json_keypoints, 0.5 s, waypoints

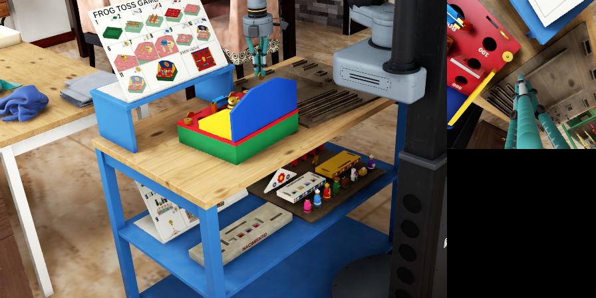R 559 41 145, 0 0 -100, 100 2 0, 10. Base. Camera -753 1335 816, 68 -57 -46, -67 -74 -8
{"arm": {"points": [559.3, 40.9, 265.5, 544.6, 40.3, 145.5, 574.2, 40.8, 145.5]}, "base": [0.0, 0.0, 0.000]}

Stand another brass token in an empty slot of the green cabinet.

{"arm": {"points": [590.9, 156.4, 268.0, 581.4, 156.1, 148.0, 601.4, 155.8, 148.1]}, "base": [0.0, 0.3, 0.000]}
